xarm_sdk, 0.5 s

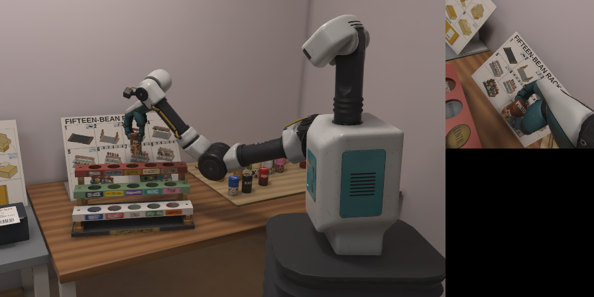R 580 -487 228, 0 0 -100, 70 -71 0, 32, tips 15 23 124, 24 69 125, 7 70 125, -10 42 56, -22 41 51. Base. Camera 346 937 612, -4 -96 -28, -100 3 4
arm.set_servo_cartesian([580.0, -486.7, 227.6, -179.9, 0.1, 44.5])
arm.set_gripper_position(284)
arm.move_thumb(15.1, 22.6, 124.1)
arm.move_index(24.1, 69.5, 125.3)
arm.move_middle(6.5, 70.0, 125.1)
arm.move_ring(-10.1, 42.3, 56.3)
arm.move_little(-21.7, 41.4, 51.3)
base.move(0.0, 0.0, 0.0)

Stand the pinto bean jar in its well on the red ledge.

arm.set_servo_cartesian([661.8, -386.8, 240.5, -179.9, -0.3, 64.7])
arm.set_gripper_position(154)
arm.move_thumb(16.3, 40.2, 120.2)
arm.move_index(22.9, 61.1, 123.3)
arm.move_middle(6.2, 61.4, 122.2)
arm.move_ring(-10.6, 41.9, 56.7)
arm.move_little(-21.2, 41.0, 51.7)
